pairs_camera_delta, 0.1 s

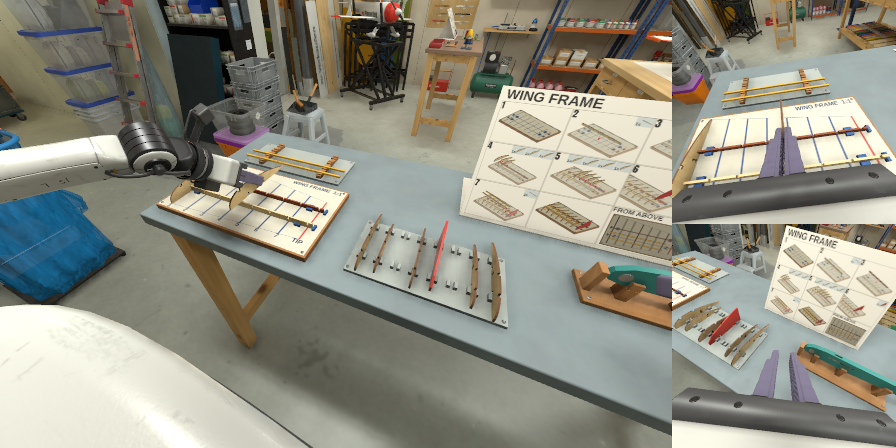R 408 75 292, 2 -1 100, 100 1 -2, 20. L -198 -110 623, 32 1 95, 91 28 -31, 3. Base. Head 28 43. Camera 405, 0 -73 -68

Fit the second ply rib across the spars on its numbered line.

R: position x=+0 y=+0 z=+0 | L: position x=-49 y=-14 z=+14 rotation rx=+0.0 ry=-0.4 rz=+0.1 grip=-3 | base forward=+0 left=+0 turn_left=+0.0 | head pan=-0.1 tilt=+0.0
